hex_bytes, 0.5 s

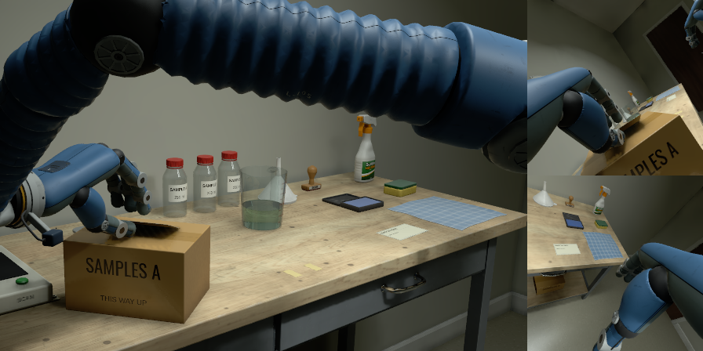R 596 248 1274, 0 100 0, 8 0 100, 154, tips 26 -17 196, 37 167 198, 7 168 200, -22 168 194. L -224 342 1111, 36 68 64, -34 73 -59, 18, tips 27 -53 198, 37 -96 199, 7 -97 199, -22 -97 194. Camera 1410, 1 23 97, 100 -3 0

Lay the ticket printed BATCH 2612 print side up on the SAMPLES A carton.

7FF8008008008008000008008008008008008008008008008008008007F78A073D800800800D348048017FD800800800800800800800800800
